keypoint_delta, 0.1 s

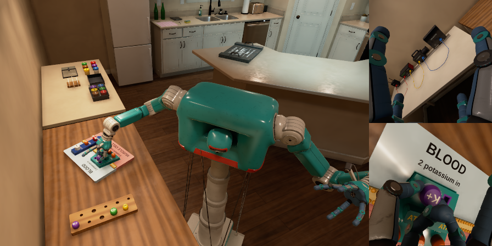R -458 972 1040, -39 89 -25, -56 -1 83, 25, tips 0 -21 123, 94 0 110, 0 18 123, 17 0 79. L 502 651 501, -91 14 -38, -38 3 92, 126, tips 0 73 123, 73 0 123, 0 -73 123, -73 0 123. Base. Camera 1904, 2 57 82, 100 -3 0

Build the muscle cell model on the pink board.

R500506500492500512509501487t500505498i500500500m500492496r500500501 L500500500500500500500500500 B500500500
